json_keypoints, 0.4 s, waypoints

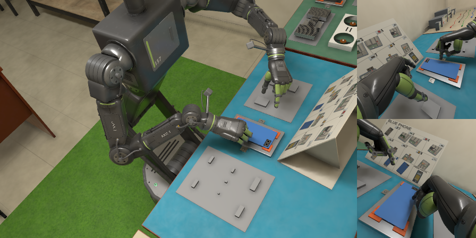R 429 -30 51, 32 37 -87, 92 8 38, 0, tips 21 44 80, 17 47 124, 6 44 74, -10 40 66, -22 39 60. L 443 131 92, -5 -41 -91, -76 61 -23, 61, tips 15 5 124, 15 -99 125, 6 -44 74, -10 -40 66, -21 -39 60. Base. Camera 750 -620 1010, -47 43 -77, 81 56 -18
{"right": {"points": [390.1, -74.0, 155.5, 419.7, -30.5, 47.2, 438.1, -28.8, 54.7], "thumb": [21.1, 44.2, 80.4], "index": [17.3, 46.8, 124.2], "middle": [5.9, 44.0, 74.4], "ring": [-9.7, 40.2, 66.4], "little": [-22.2, 38.6, 59.7]}, "left": {"points": [448.9, 180.9, 201.1, 412.1, 156.2, 82.4, 473.6, 106.6, 101.4], "thumb": [14.5, 5.0, 124.4], "index": [15.1, -98.7, 125.0], "middle": [6.3, -43.9, 74.4], "ring": [-9.9, -40.2, 65.9], "little": [-21.4, -39.0, 59.6]}, "base": [0.0, 0.0, 0.000]}

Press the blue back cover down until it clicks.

{"right": {"points": [390.1, -74.6, 155.3, 419.7, -31.0, 47.0, 438.2, -29.3, 54.6], "thumb": [21.1, 43.8, 80.9], "index": [17.7, 48.0, 124.5], "middle": [5.9, 43.9, 75.0], "ring": [-9.8, 40.2, 66.3], "little": [-22.1, 39.2, 59.8]}, "left": {"points": [413.4, 237.3, 207.6, 405.3, 197.3, 87.7, 478.8, 177.8, 116.8], "thumb": [14.6, 4.9, 124.4], "index": [15.0, -99.0, 125.5], "middle": [6.3, -43.9, 74.5], "little": [-21.2, -39.1, 59.6]}, "base": [-0.3, -0.3, 0.000]}
